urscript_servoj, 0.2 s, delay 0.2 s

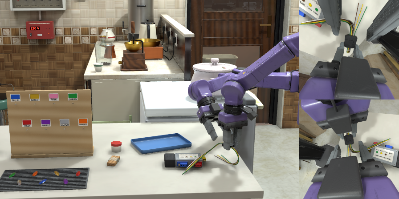R joints 93 8 90 68 115 81 88, 477 151 904, -38 66 -65, 87 50 0, 58. L joints 164 2 8 115 10 -58 -34, 446 206 884, 0 0 -100, -87 -50 0, 32. Torso joints 601. Camera 633 1769 1456, 7 -97 -25, -100 -7 0
servoj([1.6188, 0.1449, 1.5663, 1.1815, 1.9990, 1.4208, 1.5316]) # right
rq_move(98) # right
servoj([2.8664, 0.0376, 0.1387, 2.0140, 0.1687, -1.0060, -0.5896]) # left
rq_move(168) # left
set_torso([0.601])

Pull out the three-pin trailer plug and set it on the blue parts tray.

servoj([1.5908, 0.1136, 1.5576, 1.1882, 1.9921, 1.3668, 1.5628]) # right
rq_move(255) # left
